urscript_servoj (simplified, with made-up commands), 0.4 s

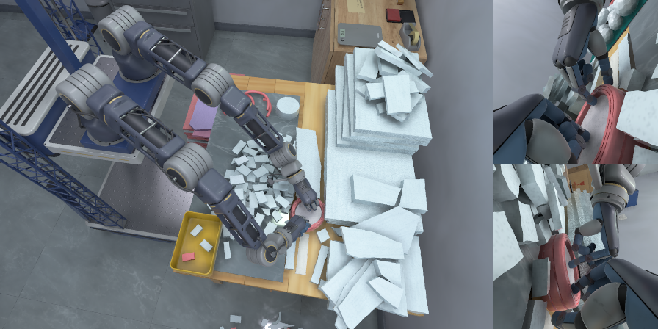R joints 25 94 -14 39 -87 -67 25, 867 -313 33, 54 15 -83, 33 87 37, 17, tips 13 19 105, 13 60 106, 5 37 63, -9 33 55. L joints -26 91 -8 43 129 27 -147, 884 -241 39, 40 -22 -89, -50 76 -41, 0, tips 18 -37 68, 15 -38 104, 5 -37 62, -8 -34 55. Torso joints 626. Camera 742 -608 972, -10 48 -87, 99 16 -2
right: servoj([0.4339, 1.6459, -0.2357, 0.6746, -1.5121, -1.1726, 0.4396])
right: rq_move(203)
right: set_thumb([0.013, 0.019, 0.105])
right: set_index([0.013, 0.060, 0.106])
right: set_middle([0.005, 0.037, 0.063])
right: set_ring([-0.009, 0.033, 0.055])
left: servoj([-0.4589, 1.5919, -0.1315, 0.7475, 2.2470, 0.4669, -2.5615])
left: rq_move(255)
left: set_thumb([0.018, -0.037, 0.068])
left: set_index([0.015, -0.038, 0.104])
left: set_middle([0.005, -0.037, 0.062])
left: set_ring([-0.008, -0.034, 0.055])
set_torso([0.626])

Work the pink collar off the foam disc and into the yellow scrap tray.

right: servoj([0.4322, 1.6466, -0.2365, 0.6739, -1.5124, -1.1698, 0.4403])
right: rq_move(206)
right: set_index([0.013, 0.059, 0.105])
left: servoj([-0.4584, 1.5972, -0.1319, 0.7434, 2.2447, 0.4656, -2.5606])
left: set_index([0.014, -0.041, 0.105])
left: set_ring([-0.009, -0.034, 0.055])
